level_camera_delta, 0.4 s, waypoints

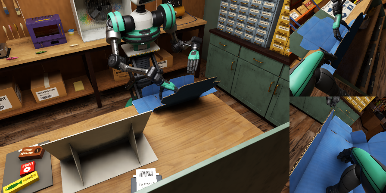R 104 769 1063, 1 100 0, 98 -1 22, 83, tips 16 -3 124, 21 95 125, 4 95 124, -13 97 122, -28 97 106. L 283 723 1315, -7 97 -23, 31 24 92, 96, tips 15 12 123, 21 -106 124, 4 -106 125, -13 -107 122, -28 -105 102. Base. Camera 1584, -4 58 81, 100 6 0

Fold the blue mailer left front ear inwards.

R497517501501500502498t500502500i501500500m500501501r500500500l500500500 L507536484500500500500t500500500i500500500m500500499r500500500l500500500 B500500500
